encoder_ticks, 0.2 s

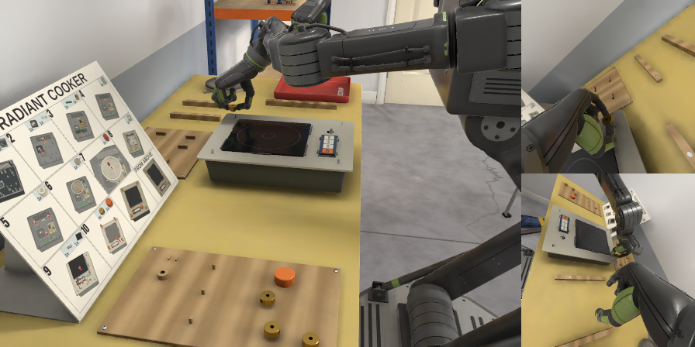R joints 82 89 -75 116 112 -64 -33, 381 -324 198, 0 0 -100, 54 84 0, 32, tips 15 14 125, 15 79 126, 6 44 75, -10 40 67, -22 39 60. L joints 78 -7 -90 66 41 -81 83, 553 -123 81, 1 1 -100, -100 -9 -1, 8, tips 18 -31 106, 18 -62 108, 6 -45 63, -10 -42 56, -22 -41 51. Torso joints 352. Base. Camera 274 964 506, 17 -87 -47, -98 -19 0
2979,3055,1189,3372,3318,1322,1669,32,15,14,125,15,79,126,6,44,75,-10,40,67,-22,39,60,2935,1964,1022,2802,2517,1129,2997,8,18,-31,106,18,-62,108,6,-45,63,-10,-42,56,-22,-41,51,352,0,0,2048

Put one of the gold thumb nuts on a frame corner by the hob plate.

2979,3056,1189,3371,3319,1322,1668,31,16,15,125,15,79,126,6,44,75,-10,40,67,-21,39,60,2935,1965,1022,2804,2516,1129,2998,0,17,-34,105,20,-55,105,6,-45,63,-10,-43,56,-22,-42,51,352,0,0,2048
